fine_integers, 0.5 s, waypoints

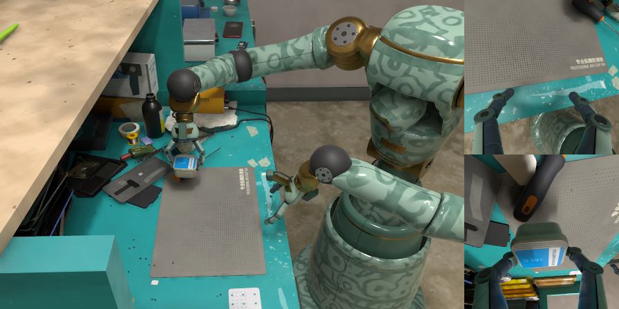R 468 -287 823, 28 27 -92, -66 75 1, 40, tips 0 -27 96, 0 24 96. L 419 -92 807, 15 -54 -83, -83 -52 19, 63, tips 0 37 97, 0 -37 98. Camera 875 229 1377, -57 -53 -63, -69 73 0
46787,-28728,82345,-9806,25852,2133,3965,0,-2675,9583,0,2380,9631,41876,-9172,80723,23560,-12245,5505,6255,0,3694,9691,0,-3651,9762

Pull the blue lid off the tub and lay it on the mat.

45975,-21781,82070,-17223,22390,3773,2476,0,178,8590,0,-1525,7438,44289,-12536,81198,19415,-15443,6873,6113,0,3614,9609,0,-3616,9684
